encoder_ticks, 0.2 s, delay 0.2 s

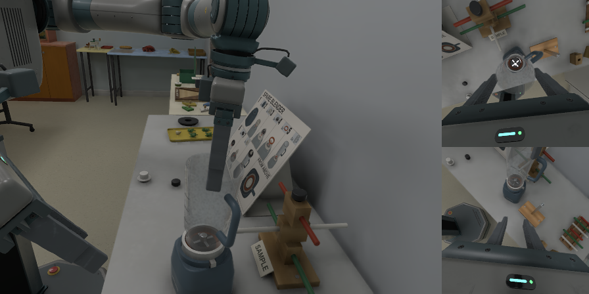R joints 104 80 -113 124 -85 52 -16, 512 -347 273, 28 42 -87, 83 -56 0, 44. L joints 90 -6 -86 60 -88 94 73, 644 -138 298, -8 -1 -100, 11 -99 0, 106. Torso joints 784. Base. Camera 709 -596 550, -12 90 -42, 99 15 6
3234,2962,765,3460,1077,2643,1871,44,3073,1979,1064,2731,1052,3119,2873,106,784,0,0,2048

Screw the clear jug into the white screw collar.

3234,2962,765,3460,1077,2642,1871,44,3075,1998,1053,2808,1026,3097,2928,100,784,0,0,2048
